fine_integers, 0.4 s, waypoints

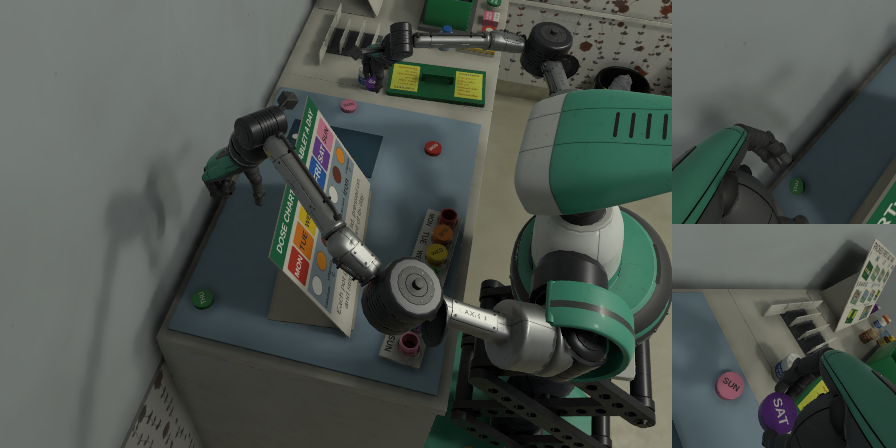R 533 -498 120, -1 0 -100, 53 -85 -1, 38, tips 15 21 124, 23 74 126, 7 74 125, -10 43 56, -22 42 51. L 664 76 290, -18 5 -98, -95 23 19, 55, tips 14 -12 125, 24 -82 126, 6 -82 125, -10 -40 66, -21 -39 59. Base. Camera 335 755 1172, 13 -59 -79, -97 -25 2
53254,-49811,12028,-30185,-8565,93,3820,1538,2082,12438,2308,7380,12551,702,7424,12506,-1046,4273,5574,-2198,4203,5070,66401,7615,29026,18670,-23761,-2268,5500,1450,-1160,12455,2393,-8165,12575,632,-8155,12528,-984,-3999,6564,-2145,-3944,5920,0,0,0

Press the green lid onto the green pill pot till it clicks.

53252,-49772,12051,-30190,-8565,101,2289,1594,2970,12277,2303,6942,12437,709,6940,12398,-1069,4305,5559,-2156,4200,5062,73189,13315,16861,17415,-25719,-836,5492,1462,-1130,12456,2391,-8186,12575,628,-8165,12526,-987,-4007,6512,-2128,-3944,5922,-4,-4,0
